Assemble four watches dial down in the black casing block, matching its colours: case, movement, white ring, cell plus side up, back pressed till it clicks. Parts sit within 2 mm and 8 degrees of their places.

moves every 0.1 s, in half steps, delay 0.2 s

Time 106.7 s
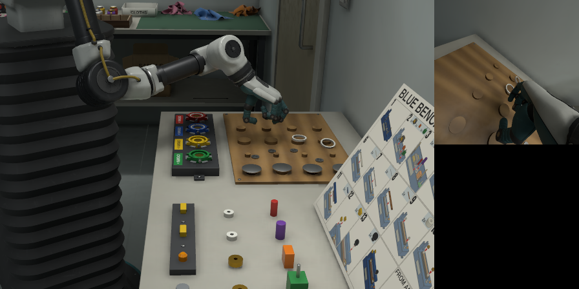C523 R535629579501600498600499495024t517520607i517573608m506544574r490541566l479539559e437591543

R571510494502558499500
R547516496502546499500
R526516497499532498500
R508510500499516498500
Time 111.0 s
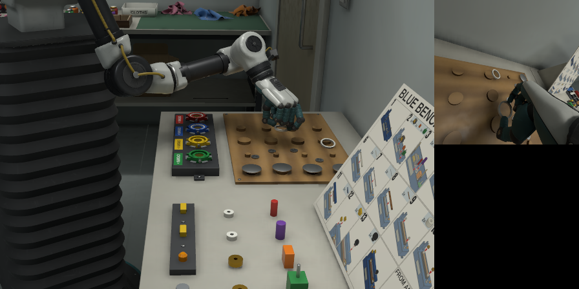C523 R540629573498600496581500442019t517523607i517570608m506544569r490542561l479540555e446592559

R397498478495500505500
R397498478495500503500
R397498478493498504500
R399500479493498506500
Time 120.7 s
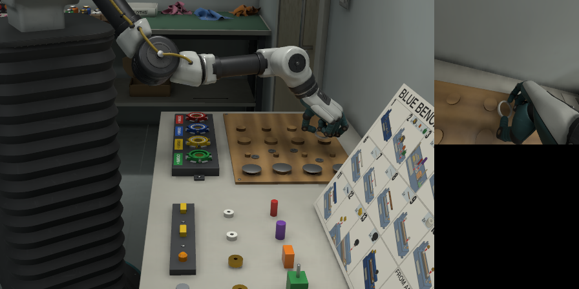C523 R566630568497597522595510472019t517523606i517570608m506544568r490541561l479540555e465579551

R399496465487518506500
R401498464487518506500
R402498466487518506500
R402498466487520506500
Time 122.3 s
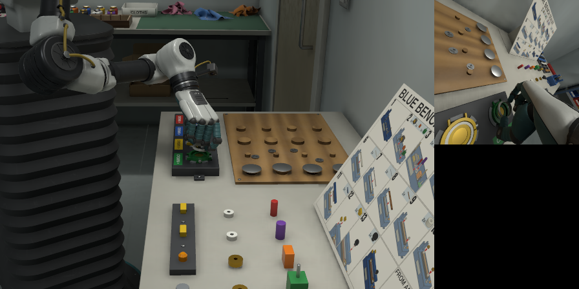C523 R491629539487599490566501425019t517523606i517570608m506544568r490541561l479540555e420572510

hold
hold
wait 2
R502498506
R504500507
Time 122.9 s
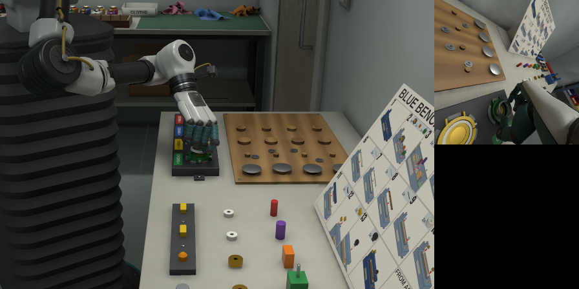C523 R491630538487598489565500424019t517523606i517570608m506544568r490541561l479540555e418574512

R503500505
hold
hold
R499500502497500497500
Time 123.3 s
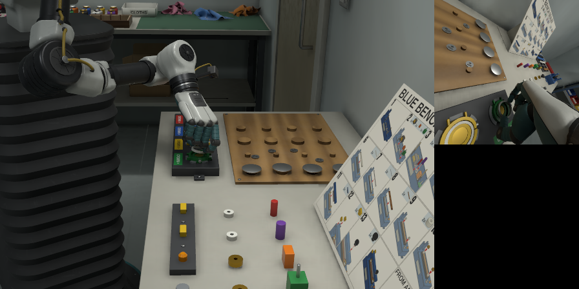C523 R491630539487598489565500424019t517523606i517570608m506544568r490541561l479540555e418575513

R499502502493500496500
R499504502
R499506504
hold
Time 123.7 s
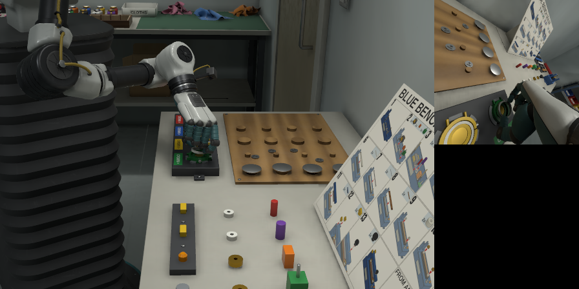C523 R491631539488598486565497424019t517523606i517570608m506544568r490541561l479540555e416577515

R501502504
R503500503
R503498505
R501498504503498495500
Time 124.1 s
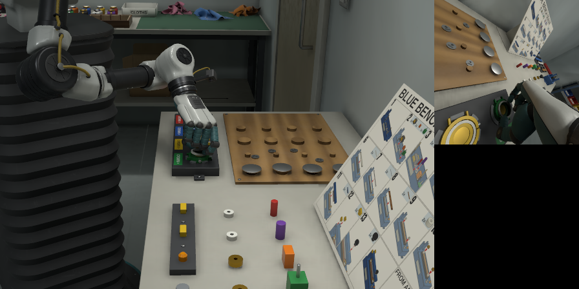C523 R491632539488598486565497424019t517523606i517570608m506544568r490541561l479540555e415579517

R501500502506500492500
R499502502508500492500
R499504502508500492500
hold
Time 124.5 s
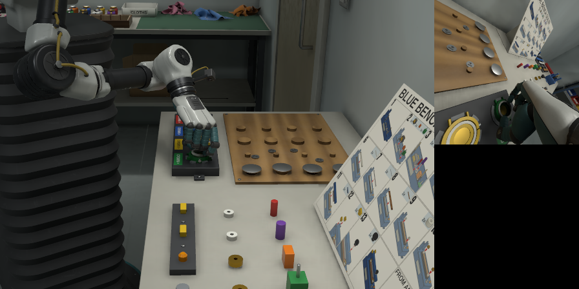C523 R491632539492599489565497424019t517523606i517570608m506544568r490541561l479540555e414577515

R498498501
R498498501
hold
hold
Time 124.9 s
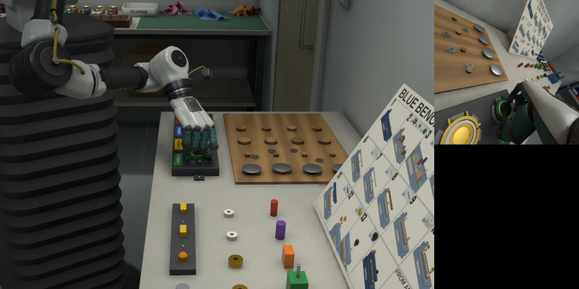C523 R491633539495600492566497425019t517523606i517570608m506544568r490541561l479540555e414575513

hold
Rt500501500i500498500
R501498504500502500500t500499500i500499500
Rt500498500i500502500
R501496502500502500500t500498500i500503500
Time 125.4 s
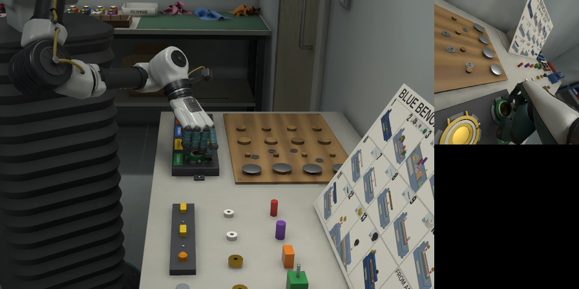C523 R491633539495600492565497424019t517523606i517570608m506544568r490541561l479540555e414574512

R501490504t500498500
R502482506m500500501r500500501l500500501
R510480508499506498500m500500503r500500502l500500502
R526480512501514498500m500500504
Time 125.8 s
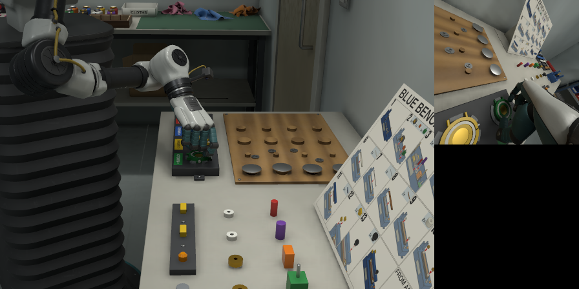C523 R491632539495600492564497424023t517521606i517573608m506544568r490541561l479540555e414574512

R555486520503524497500m500500504r500500502l500500502
R582492530503530497500m500500503r500500502
R599500536503536495500r500500502
R603506537503536495500r500500502l500500501
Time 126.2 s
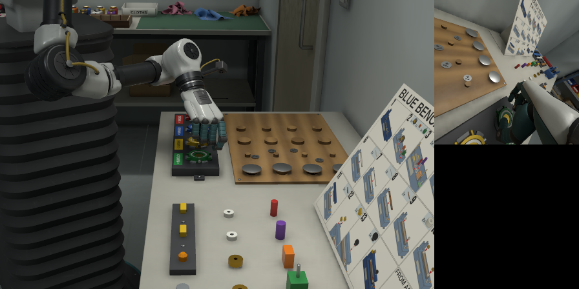C523 R499629541496600494554497416023t517520606i517573608m506544573r490541563l478540557e420578516

R592512535503536495500
R576516529503534495500r500499501
R549520520503526495500l501499501
R526520512503518495500
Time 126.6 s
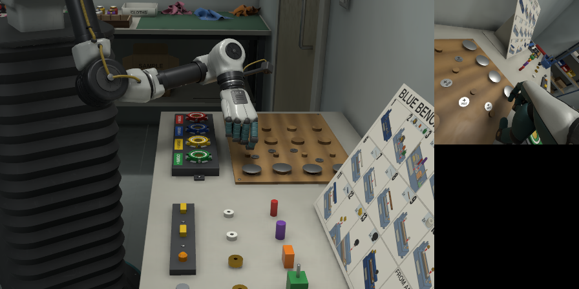C523 R520631549498600498530499405023t517520606i517573608m506544574r490541566l478540559e437589539

R507512504
hold
R498496501500500500500
hold
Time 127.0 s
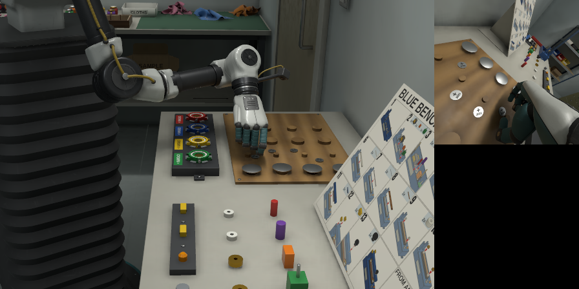C523 R525635551500600500519500402023t517520606i517573608m506544574r490540566l479539559e444591549

R501498502t500505500i500495500
R498506501
R496512501i500495500
R496516501t500503500i500495500
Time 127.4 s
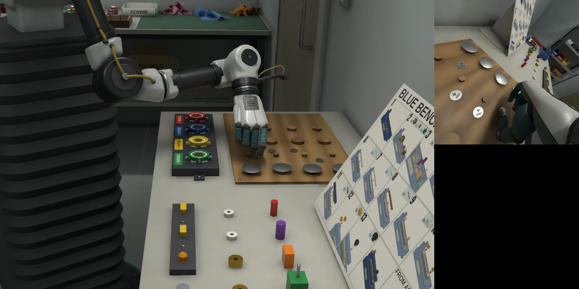C523 R525635551499600500519500402020t517522606i517571608m506544574r490540566l479539559e444591549

R498514501
R498512501t500502500i500498500
R501506502t500502500
Rt500499500i500498499
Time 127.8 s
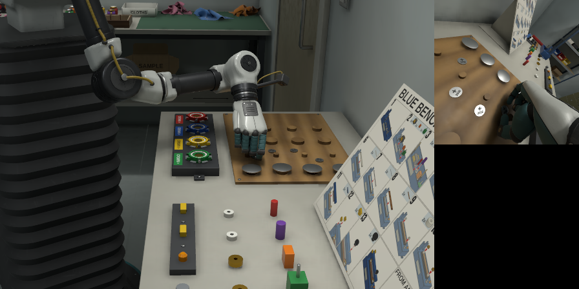C523 R525639550499600500519500402013t517527606i517565608m506544574r490540566l479539559e443591550

R499498502t500500499i500497499m500500498r500501498l500500498
Rm500500497r500500497
Rm500500497r500500497l500500497
Rt501502501i500502501m500500502r500500502l500500502
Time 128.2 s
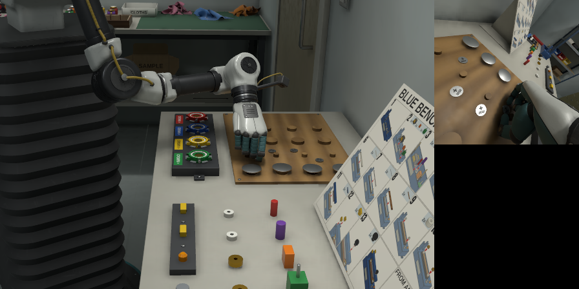C523 R525640551499600500519500402011t517527606i518563607m506543573r490540565l479539558e443591550

Rm500500502r500500502l500500502
R498496501m500500502
R498496499m500500501
hold
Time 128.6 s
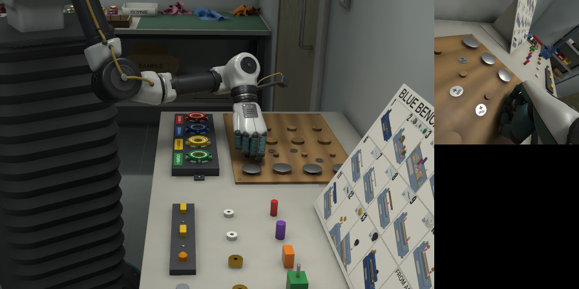C523 R525640551499600500519500402010t518529607i518564608m506543573r490540566l479539559e443591550

R498498501
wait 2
Rt500505500i500495500
R499498502500502500500
Ri501495500
R499498502500502500500t500499499i500499499
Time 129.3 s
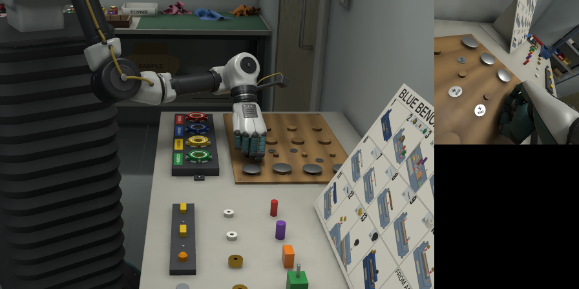C523 R525640550499600500519500402009t518530607i518564608m506543574r490540566l479539559e443591550

R498498501500502500500t500500498i500498498m500500498r500500498l500500499
R498498501500502500500m500500497r500500497l500500497
R499498502500502500500t500502499m500500497
R501496502500502500500m500500497r500501498
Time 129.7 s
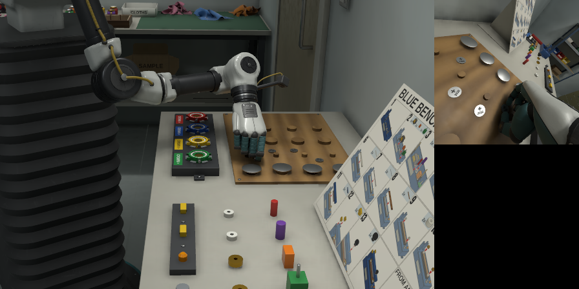C523 R525640550500600500517500401006t518531606i518561607m506543573r490540565l479539559e443591550

R501490502i500498500r500501498l501501498
R498480501m500500498
R487468499499500496500
R473460493500500492500
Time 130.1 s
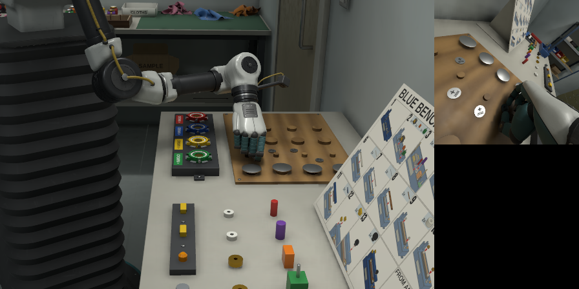C523 R525639550499600500516500401006t518532606i518561607m507543570r490541562l479540556e444591550

R445460481501500487500t500502499i500497499
R417466475500498484500
R399478469499498482500r499500499
R412490474498498486500t500500501i500500501m500500506r500499505l500499505
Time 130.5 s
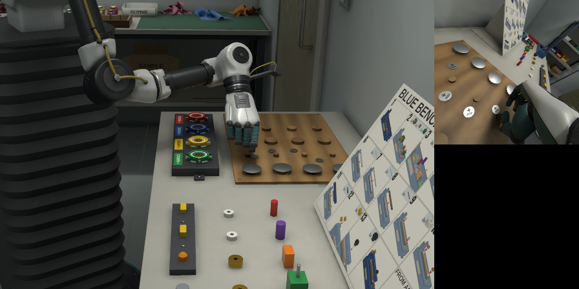C523 R519632548505600500516499401003t518533605i518559607m507543568r491541561l479540555e438590542

R455496487500500494500t500501500i500499500m500500504r500500503l500499503
Rt500501501i500501501m500500505r500500504l500499504
Rt500502500i500498499m500501501r500500501l500500501
Rt500500501i500500501m500500501r500500502l500500501
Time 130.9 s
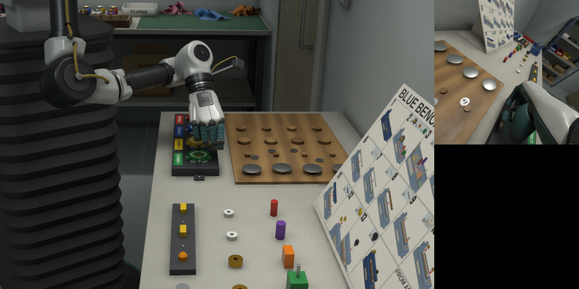C523 R503630543515599500517497401002t518534606i518558608m507543572r490540564l479539558e422586527

Rt500501499i500498499m500500499r500500499l500500499
Rt500501499i500498499m500500497r500500497l500500498
R499494502t500494501i499507500m499500501r500500501l500500501
R499488502r500500502l500500501
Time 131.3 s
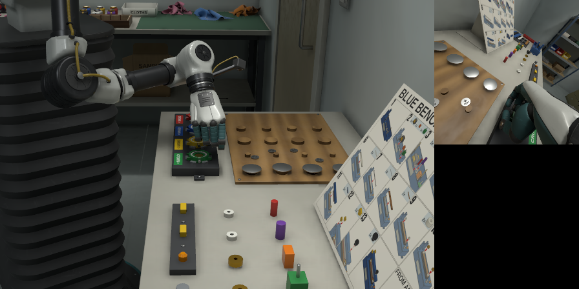C523 R503630543515599500517497401000t518535606i518558608m507543573r490540566l479539559e423586527

R501484504t500494501m500500502
R510492508
R528500513
R558506522
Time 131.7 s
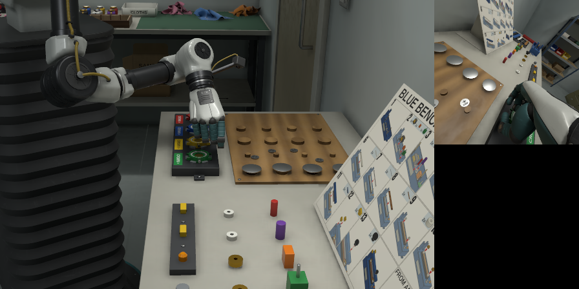C523 R503628543515599500517497401009t518530607i518564608m506543574r490540566l478539559e423585526

R578510529501502502500
R582514528498508509500
R571518525498512515500
R546520519498514517500
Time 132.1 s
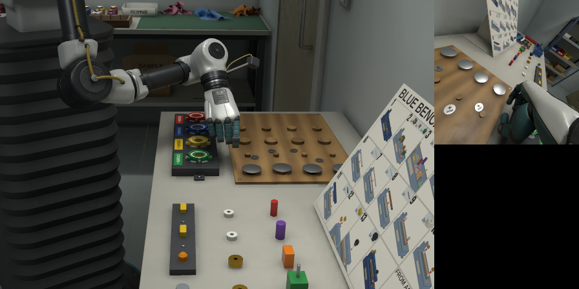C523 R514630547514599500516498401010t518529606i517565608m507543574r490540566l478539559e431589535

R524518512500512515500
R507510504500508508500
hold
hold
